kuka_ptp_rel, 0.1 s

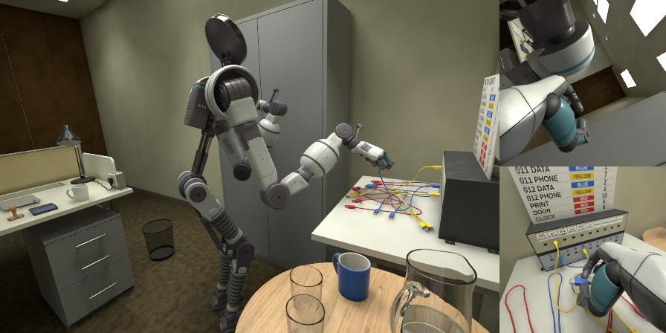R joints 31 12 7 116 -26 -94 93, 677 -463 916, 58 -6 -81, -11 -99 0, 0, tips 23 44 133, 29 73 136, 9 56 79. L joints 38 -1 -34 137 -148 -110 105, 314 237 1276, 17 97 18, 98 -18 1, 7, tips 24 -39 133, 26 -78 136, 9 -54 93. Torso joints 493. Base. Camera -336 -1247 1251, 38 89 -24, 91 -40 -7

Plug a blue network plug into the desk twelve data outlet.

R: PTP_REL {A1 1.77, A2 -0.71, A3 0.37, A4 -1.90, A5 -3.90, A6 -2.72, A7 3.01}
L: PTP_REL {A1 -0.17, A2 0.07, A3 -0.02, A4 -0.07, A5 0.02, A6 -0.14, A7 0.06}
L: GRIP(6.6)
SET_torso({t1 0.8})
